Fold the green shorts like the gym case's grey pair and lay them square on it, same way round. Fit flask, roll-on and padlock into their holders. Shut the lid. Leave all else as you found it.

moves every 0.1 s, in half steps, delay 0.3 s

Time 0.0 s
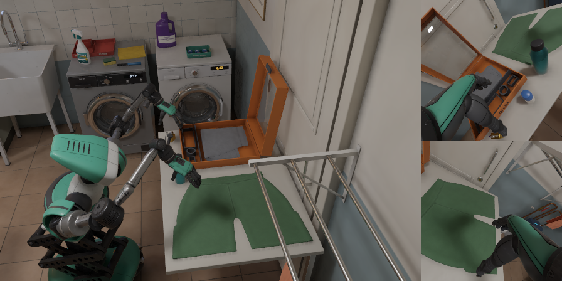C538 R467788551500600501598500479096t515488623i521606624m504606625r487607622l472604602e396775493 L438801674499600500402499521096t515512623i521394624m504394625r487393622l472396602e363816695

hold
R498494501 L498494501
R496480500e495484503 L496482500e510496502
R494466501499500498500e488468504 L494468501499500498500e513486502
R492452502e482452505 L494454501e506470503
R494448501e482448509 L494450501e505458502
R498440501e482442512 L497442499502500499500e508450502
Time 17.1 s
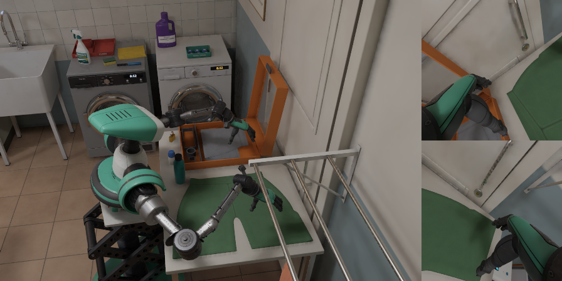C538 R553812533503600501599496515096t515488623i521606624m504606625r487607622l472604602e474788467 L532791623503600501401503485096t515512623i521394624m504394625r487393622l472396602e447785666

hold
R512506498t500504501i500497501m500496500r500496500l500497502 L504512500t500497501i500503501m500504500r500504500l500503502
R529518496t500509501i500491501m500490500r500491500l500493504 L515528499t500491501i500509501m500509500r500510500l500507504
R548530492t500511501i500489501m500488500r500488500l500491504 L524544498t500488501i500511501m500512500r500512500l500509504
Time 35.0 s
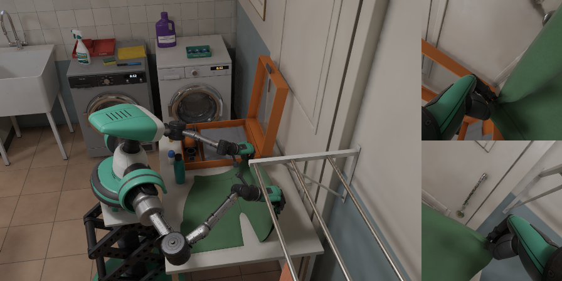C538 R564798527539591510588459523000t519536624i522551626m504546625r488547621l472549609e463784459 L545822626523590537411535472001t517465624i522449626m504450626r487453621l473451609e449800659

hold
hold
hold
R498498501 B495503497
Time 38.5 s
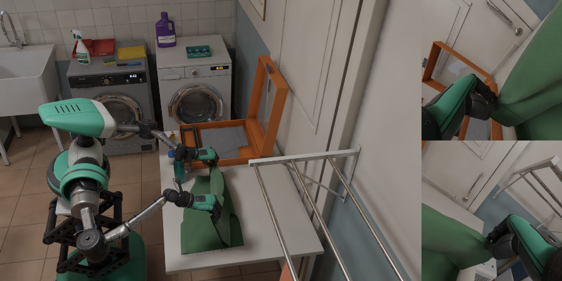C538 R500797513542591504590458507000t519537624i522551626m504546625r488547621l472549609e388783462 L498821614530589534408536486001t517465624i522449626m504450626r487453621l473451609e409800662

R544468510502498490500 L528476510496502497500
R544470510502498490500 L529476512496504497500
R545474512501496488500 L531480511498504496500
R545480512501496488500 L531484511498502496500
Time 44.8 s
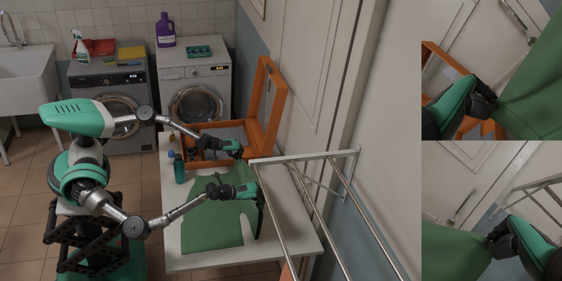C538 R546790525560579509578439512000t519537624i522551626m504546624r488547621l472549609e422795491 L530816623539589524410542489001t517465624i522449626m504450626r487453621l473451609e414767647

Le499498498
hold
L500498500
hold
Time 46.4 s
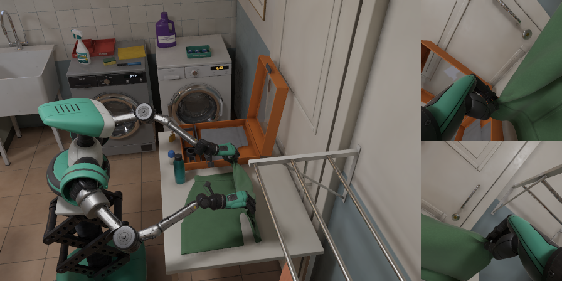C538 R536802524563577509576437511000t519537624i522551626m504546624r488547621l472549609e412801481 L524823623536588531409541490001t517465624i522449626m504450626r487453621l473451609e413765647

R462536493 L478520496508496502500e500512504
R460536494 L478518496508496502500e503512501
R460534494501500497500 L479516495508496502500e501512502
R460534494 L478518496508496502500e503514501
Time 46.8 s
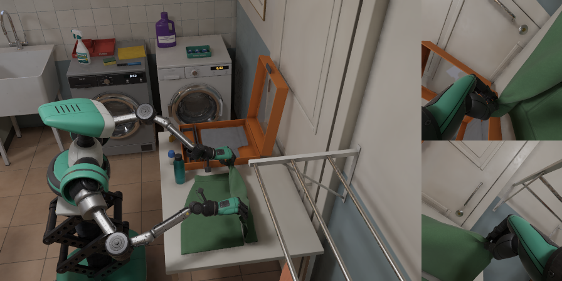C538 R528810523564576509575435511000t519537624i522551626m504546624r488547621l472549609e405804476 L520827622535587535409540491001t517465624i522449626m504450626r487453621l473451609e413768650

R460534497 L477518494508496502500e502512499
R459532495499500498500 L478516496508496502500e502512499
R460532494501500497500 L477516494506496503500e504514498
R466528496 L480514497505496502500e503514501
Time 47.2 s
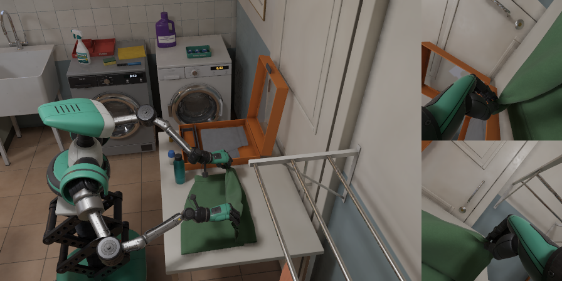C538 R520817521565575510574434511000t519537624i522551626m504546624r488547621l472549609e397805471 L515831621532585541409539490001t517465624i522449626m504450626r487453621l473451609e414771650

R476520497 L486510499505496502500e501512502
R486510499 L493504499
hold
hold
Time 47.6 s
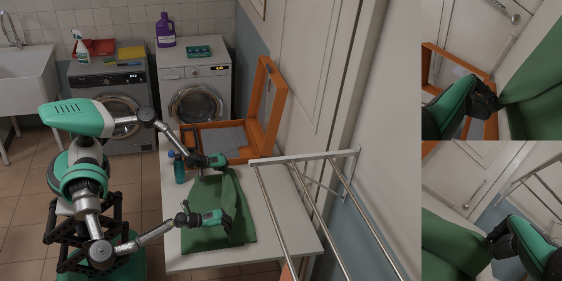C538 R512824520566574510573433510000t519537624i522551626m504546624r488547621l472549609e390805468 L511834621530584546408539490001t517465624i522449626m504450626r487453621l473451609e414773651

hold
hold
hold
L498500501
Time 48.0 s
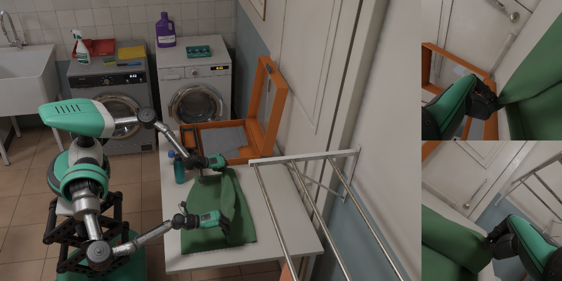C538 R511825520566574510573433510000t519537624i522551626m504546624r488547621l472549609e389804467 L510835620529583548408538489001t517465624i522449626m504450626r487453621l473451609e414774650

L499500503
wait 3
Le501492493
Le500474482
L499498498e498460471
Le497458465
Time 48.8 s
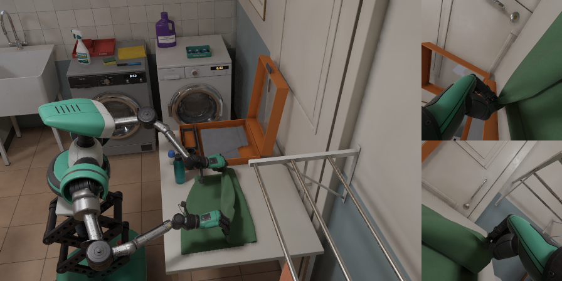C538 R511825520566574510573433510000t519537624i522551626m504546624r488547621l472549609e389804467 L510835621529583548408538489001t517465624i522449626m504450626r487453621l473451609e414774651

L497500499e494456460
Le493460458
L498498501e494472467
Le497486481
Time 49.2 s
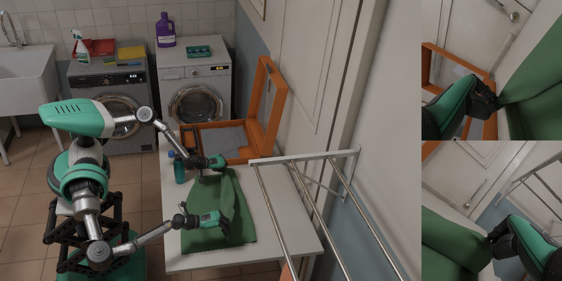C538 R511825520566574510574433510000t519537624i522551626m504546624r488547621l472549609e389805467 L510835621529583548408538489001t517465624i522449626m504450626r487453621l473451609e414768646

L501498502
hold
R500496500499500498500
hold
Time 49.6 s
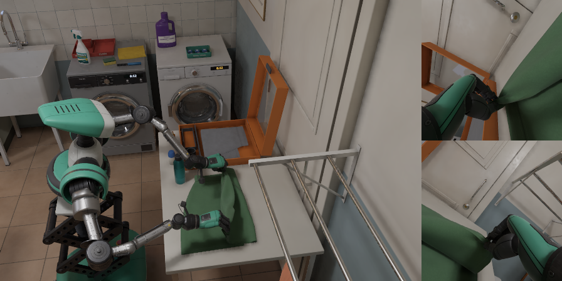C538 R511825520566574510573433510000t519537624i522551626m504546624r488547621l472549609e389804467 L510835621529583547408538489001t517465624i522449626m504450626r487453621l473451609e413761639

hold
R488506499 L493502499501498502500
R478514496 L488504499504494503500e500508504
R465524494501500497500 L480506497506492503500e504514503
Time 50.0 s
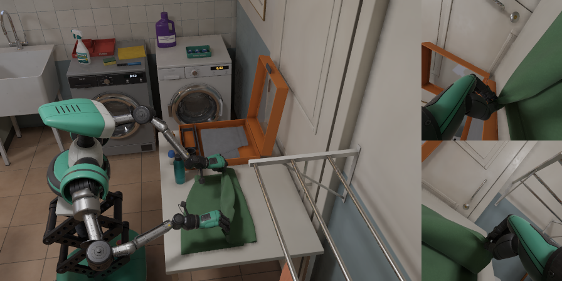C538 R511825520567574510573433511000t519537624i522551626m504546624r488547621l472549609e389805467 L510835621529583548408538489001t517465624i522449626m504450626r487453621l473451609e413761639

R456528494 L476508497507490505500e504514498
R451534492501500497500e462490484 L472514495506490508500e504518500
R451528492e461490487 L475512495506490508500e504520503
R450528495499498498500e457502491 L473512496507490505500e505524504
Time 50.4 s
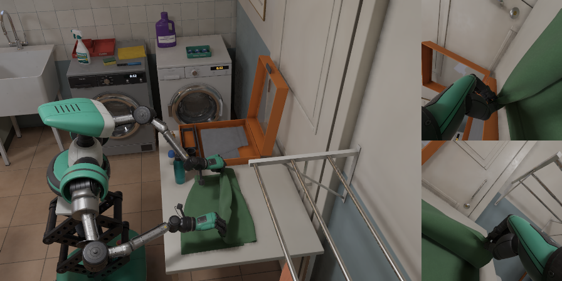C538 R505829519567573510572432510000t519537624i522551626m504546624r488547621l472549609e385804465 L507836621525582551408537486001t517465624i522449626m504450626r487453621l473451609e413763639

R450528495501498497500e452516496 L471512497507490505500e505524504
R449528493501500497500 L469514496506492503500e505524509
R450528491 L469514496505492502500e502522512
R450524491499500498500 L469512496504494500500e502520512
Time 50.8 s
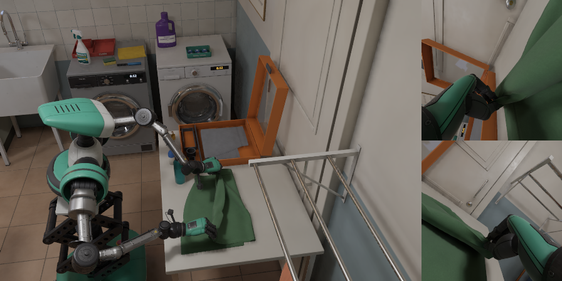C538 R495835518569572510571431511000t519537624i522551626m504546624r488547621l472549609e377803463 L501839620518581556408533481001t517465624i522449626m504450626r487453621l473451609e414767640

R448524492500500496500 L468514495504494500500e502524512
R446524493 L466514496504494500500e502526512
R448522492501500497500 L467514497504494500500e502528512
R458516493 L473510496504496500500e501520506
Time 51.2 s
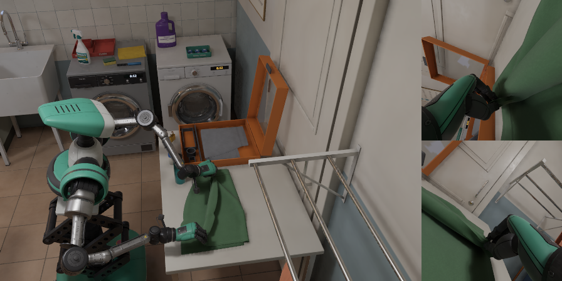C538 R485840516570571511570429511000t519537624i522551626m504546624r488547621l472549609e365808463 L494842619514579560408533478001t517465624i522449626m504450626r487453621l473451609e415771642

R467514493 L478510498504496500500e500518504
R482506496 L488506499
hold
R500500500
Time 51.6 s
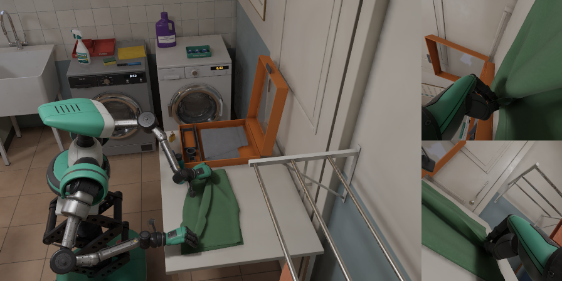C538 R475845515571569511569428511000t519537624i522551626m504546624r488547621l472549609e351815467 L488844618512577563409534476001t517465624i522449626m504450626r487453621l473451609e415776644

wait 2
R497498499 L499498503
Rt502538479i497477488m501493495r500503501l499503500 Lt504460479i497523488m501511493r500497501l499497500e499508507
R497496499t498517492i499498498m500506499r500509501l499509501 L499498503t501481492i499503497m500498497r499489501l498490501
Rt496495500i500512500m500518501r499521502l499516501 L498498501t498503499i499489499m498488498r499484501l498483501e500512509
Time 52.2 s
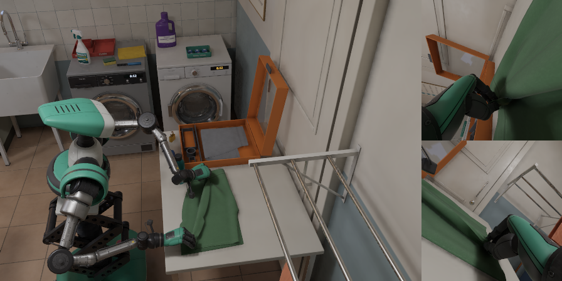C538 R473845515571569511569428510000t519537624i522551626m504546624r488547621l472549609e348816468 L487845617512577563409534475001t517465624i522449626m504450626r487453621l473451609e415778644

R497494499t496488501i500517501r500514500l500516500 Lt498509500i500484500m496486499r500482501l501487500
Rt495484502i500514499m501516501r501508499l501508499 L498498501t499512501i499485499m498487499r501489499l501490499
R496494502t498491501i500507499m500507500r501504499l501506499 L499494498i500492500m499493500l501494499
R496496500t500498500i500501499 L497494499t500502501i500499500m500498501
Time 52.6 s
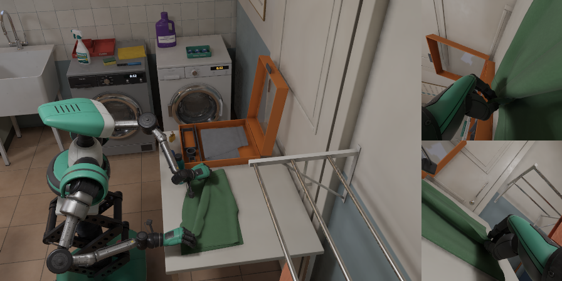C538 R473845514571569511569428510001t519539623i521556626m504555624r487557623l471558610e347815468 L487844618512577563409534475005t516463623i521445625m505443625r487443622l471441610e415779645

R496496500i500499500 Lm500501501
R497496499 L498496501t500499500
Ri500499500
hold
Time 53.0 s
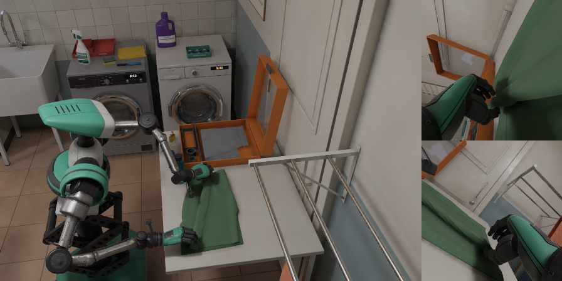C538 R472844514571569511569428511028t515525625i521569625m504568625r488567622l472569609e347815468 L486844617512576563409534475029t515475624i521431625m504431625r488432621l472430609e415779646

L500500500
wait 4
R499500503
hold
hold
hold
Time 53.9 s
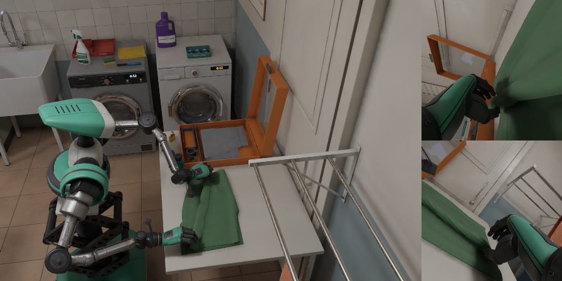C538 R472844514571569511569428511027t515526624i521568625m504568625r488568622l472570609e346814468 L486844618512576563409534475027t515474624i521432625m504432625r488432621l472430609e415779646

R504492498500502504500t500505500i500495500m500495500r500494500l500495500 L502490499498502501500
R504486500498504510500 L504478498494502501500
R507480505498506517500t500505500i500495500m500495500l500495500 L506466499490500503500
R509476509498506522500t500506498i500497499m500499499r500495500l500495500 L506464499488500504500
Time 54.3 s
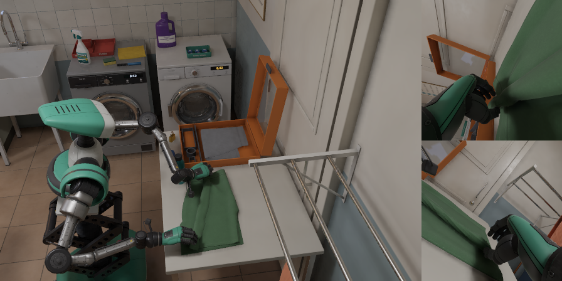C538 R472844515571570511569428510026t515526624i521567625m504568625r488568622l472570609e347815468 L486844617512577563409534475027t515474624i521432625m504432625r488432621l472430609e415779646

R511478512496506522500t502518494i499491497m500496498r500495500l500495500 L509462500488500504500
R513482511497508524500t500504499i500498499m500499500r500498500l500498500 L511462499488500504500
R513488511497508524500t501509497i500495499m500497500r500498500l500497500e552464491 L511466499488502504500
R511494512499506523500t502515494i500491497m501495499 L511468499487504505500
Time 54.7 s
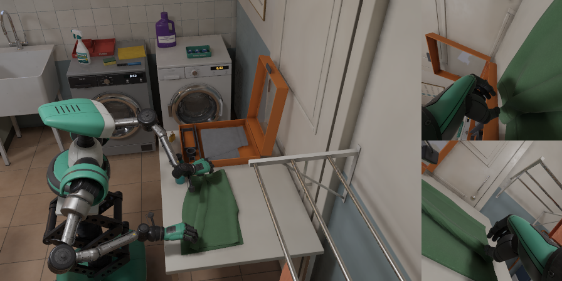C538 R473840515562578507578438508012t515534623i521561625m504562624r488560622l472562609e355802461 L488837617510581558408530474027t515474624i521432625m504432625r488432621l472430609e414776649

R513496511499506523500t499491503i500504502m500501501r500504500l501504500 L512470498487504505500
R514496513500506525500 L512470498486504503500
R515498515500506525500 L512472498486506503500
R515498515499508523500l500501500 L514472497486506503500
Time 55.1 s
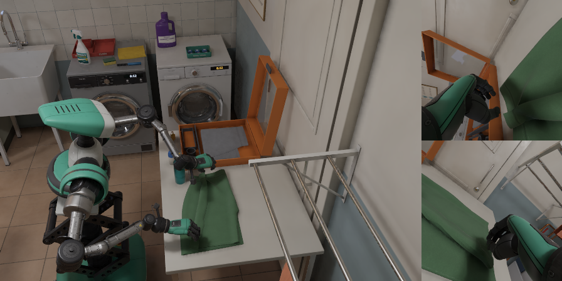C538 R475838518548588504587452505000t516546620i521555623m504558624r488558622l472559609e366794459 L490830616508586550407525473027t515474624i521432625m504432625r488432621l472430609e414773652

R513500516501508522500i500501500 L515474499486504503500e496486509
R514498518502506524500 L517474498486504503500
R516500517502506524500 L517474498486506503500
R516502517499506523500 L517478498486506503500
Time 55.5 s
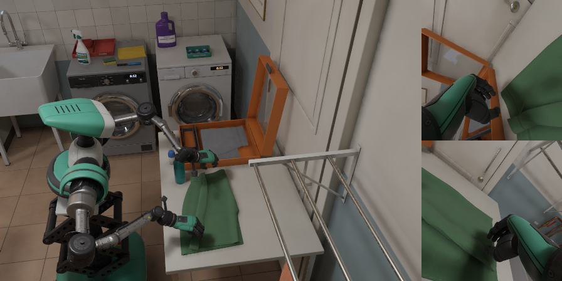C538 R478838521532595501595468501014t515532624i521561626m504561625r488562622l473564609e378786460 L493825615508591541406520474027t515474624i521432625m504432625r488432621l472430609e413771656

R517502518499506523500 L520478499486504503500
R518504520499508523500 L521480498486504503500
R518506520499508523500 L520482496486506503500
R516506521501506522500 L520484496486506503500
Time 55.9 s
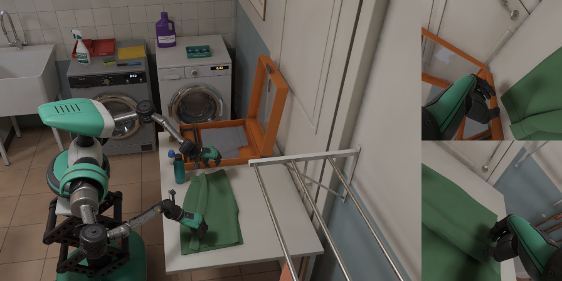C538 R480839524515599501599485497014t515532624i521562626m504561625r488562622l473564609e389778463 L496820615507595531404515476027t515474624i521432625m504432625r488432621l472430609e412769657

R512504518501504520500 L517488498490504503500
R509504513501504515500 L512490498492502502500
R506504506 L508494498
hold
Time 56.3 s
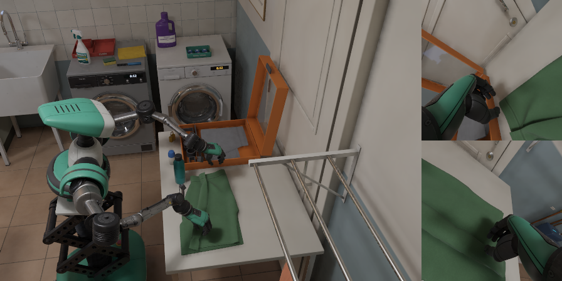C538 R483840529499600500600501492014t515532624i521562626m504561625r488562622l473564609e401769470 L501817614505598521403510478027t515474624i521432625m504432625r488432621l472430609e412769658

hold
R498498501
L498500501
R501502502
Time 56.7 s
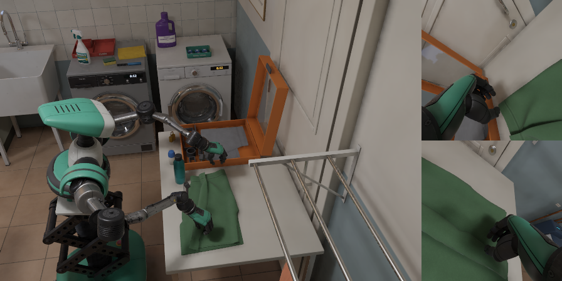C538 R484841530494600501599507490014t515532624i521562626m504561625r488562622l473564609e405767473 L502816613504598519403508478027t515474624i521432625m504432625r488432621l472430609e412770657

R505508504
R506514506
R506516508
R507518510498500501500
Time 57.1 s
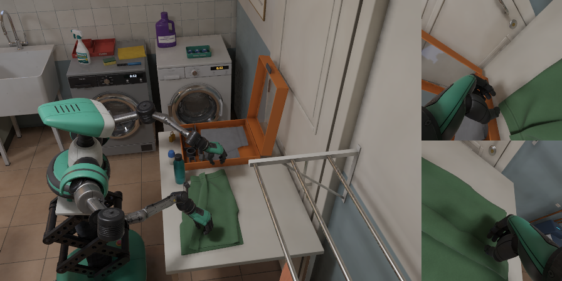C538 R484842530494600501599506490014t515532624i521562626m504561625r488562622l473564609e405767473 L502816613504598519403509478027t515474624i521432625m504432625r488432621l472430609e412770657

R507516510
R506514508
R505510504
hold
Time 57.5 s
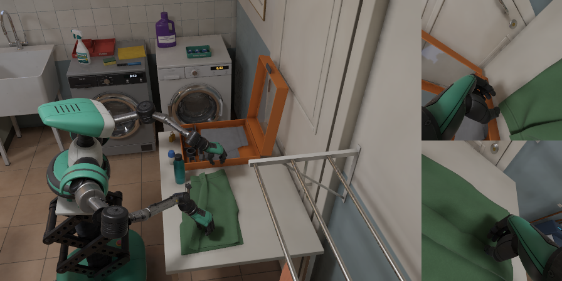C538 R486845532493600500599507490014t515532624i521562626m504561625r488562622l473564609e408766475 L502816613504598519403509478027t515474624i521432625m504432625r488432621l472430609e412770657

R501500502
hold
hold
hold
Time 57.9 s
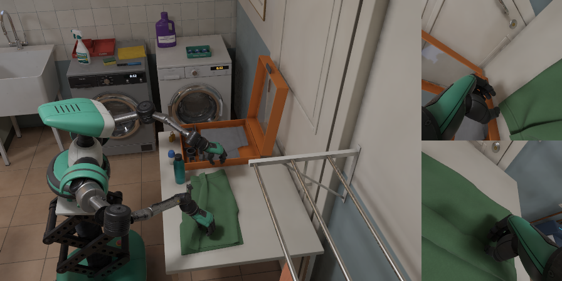C538 R487847533493600500599507490014t515532624i521562626m504561625r488562622l473564609e410766477 L502816613504598519403509478027t515474624i521432625m504432625r488432621l472430609e412770657

R499500498
R499502498
R498504501
R498504501
R500504500
R500504500
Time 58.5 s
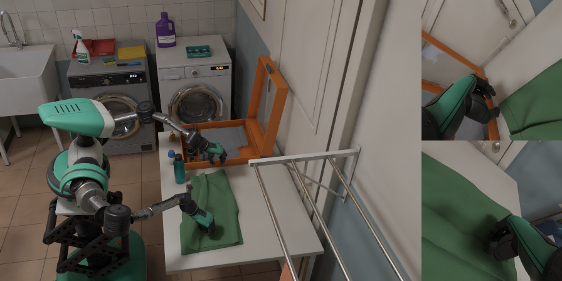C538 R487847533493600500599507490014t515532624i521562626m504561625r488562622l473564609e410766477 L502816613504598519403509478027t515474624i521432625m504432625r488432621l472430609e412770657

hold
R498502501
R498504501
hold
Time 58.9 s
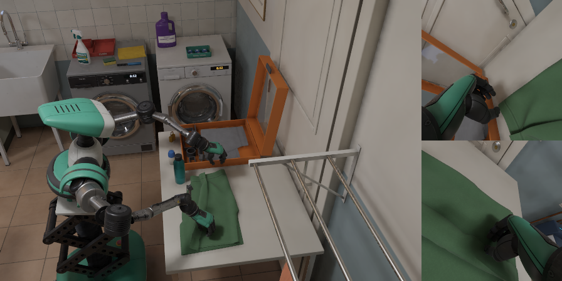C538 R487848533493600500599507490014t515532624i521562626m504561625r488562622l473564609e410767477 L502816613504598519403509478027t515474624i521432625m504432625r488432621l472430609e412770657

R499504498
hold
hold
R500502500501500502500
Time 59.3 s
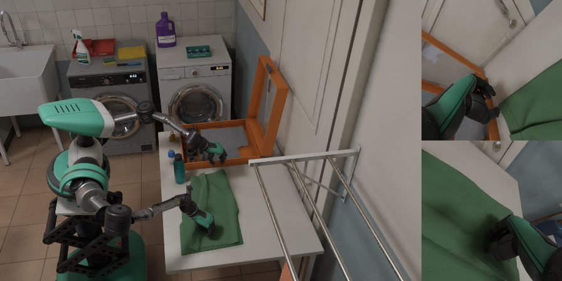C538 R486849533493600500599507490014t515532624i521562626m504561625r488562622l473564609e411767477 L502816613504598519403509478027t515474624i521432625m504432625r488432621l472430609e412770657

hold
hold
Rt500497500i500503500m500503500r500502500l500502500
R496502500t500491500i500510500m501510500r500508500l500508500
